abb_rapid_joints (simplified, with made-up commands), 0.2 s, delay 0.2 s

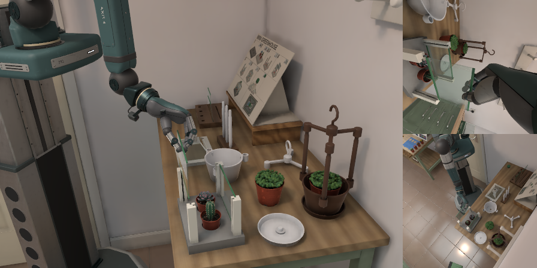R joints 10 52 127 -61 -63, 571 -113 246, 47 -63 -62, 81 58 3, 0, tips 15 40 125, 24 54 125, 6 54 125. Torso joints 916. Base. Camera 940 -798 652, -37 82 -43, 92 39 -5
MoveAbsJ [9.9,52.2,127.3,-60.9,-63.2], v10, fine, tool0;
g_MoveTo 0.0;
Set_thumb [15.0,40.4,124.6];
Set_index [24.3,53.6,124.9];
Set_middle [6.3,53.9,125.4];
Set_torso [916.5];
Set_base [0.0,0.0,0.0];

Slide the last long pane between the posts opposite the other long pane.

MoveAbsJ [10.1,54.4,125.8,-62.6,-64.1], v50, fine, tool0;
Set_thumb [16.2,52.9,120.6];
Set_index [22.3,48.2,123.6];
Set_middle [5.5,48.2,122.5];
Set_base [0.1,0.0,0.0];
